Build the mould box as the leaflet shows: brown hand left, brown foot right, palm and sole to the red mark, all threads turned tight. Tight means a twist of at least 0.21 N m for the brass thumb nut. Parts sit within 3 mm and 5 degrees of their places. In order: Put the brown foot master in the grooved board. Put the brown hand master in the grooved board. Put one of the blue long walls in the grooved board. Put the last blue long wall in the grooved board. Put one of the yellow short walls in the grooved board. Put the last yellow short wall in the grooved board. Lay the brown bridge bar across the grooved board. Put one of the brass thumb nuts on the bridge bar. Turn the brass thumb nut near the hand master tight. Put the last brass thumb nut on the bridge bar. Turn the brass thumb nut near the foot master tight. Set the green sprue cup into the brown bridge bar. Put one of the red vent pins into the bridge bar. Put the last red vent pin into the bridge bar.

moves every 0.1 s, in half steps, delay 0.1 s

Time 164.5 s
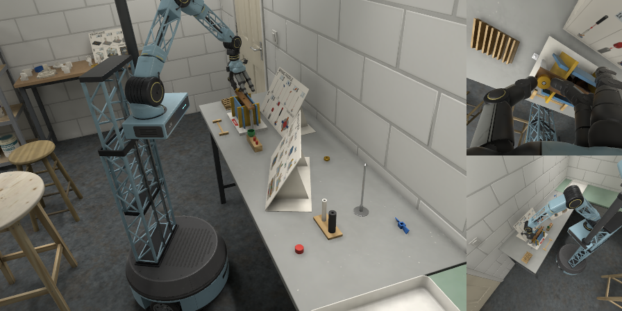C531 R485712797502600498565497424024t500475675i530603673m500522677r470605672e422565738

R500496500500526500500
R501496499501532501500i500497501
R501496499500534500500
R501498499500534500500i500495502
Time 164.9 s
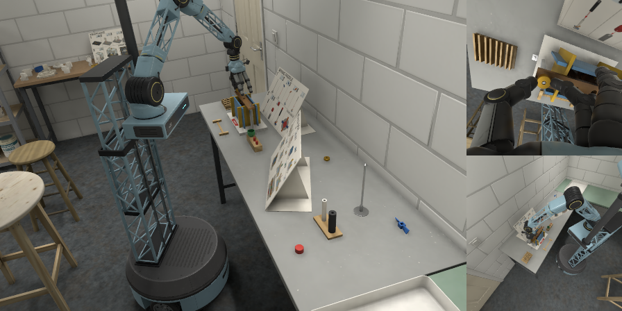C531 R485712797501600498547497412023t500475675i530601674m500521677r470605672e421566740

R500498500500532500500i500495502
R499498499500530500500
R499500499500530500500
R499500499500530500500
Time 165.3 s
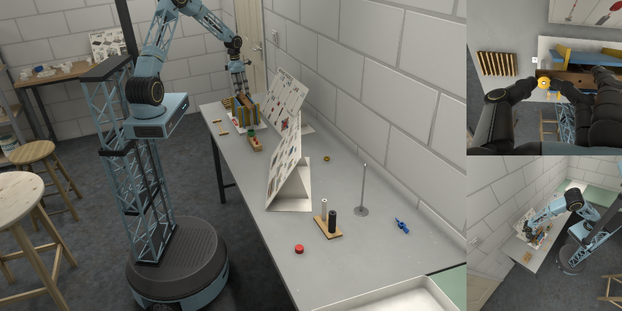C531 R485711797501600498526498403022t500475675i530596676m500521677r470605672e418566741

R500500500500530500500
R500500500500530500500
R499500499500530500500
R499500499497528500500
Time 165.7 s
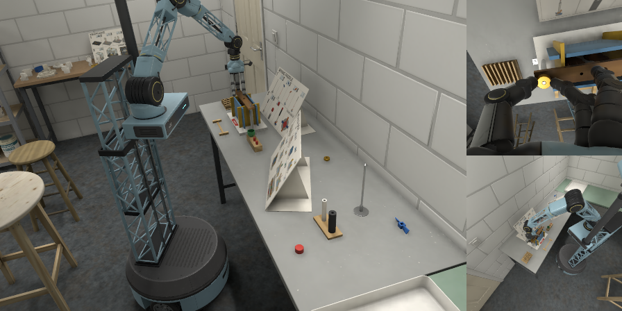C531 R485711797500600498503498400022t500476675i530596676m500521677r470605672e416567743

R500502500497522500500
R501502499500514500500
R501502499500510500500
R500500500500498500500
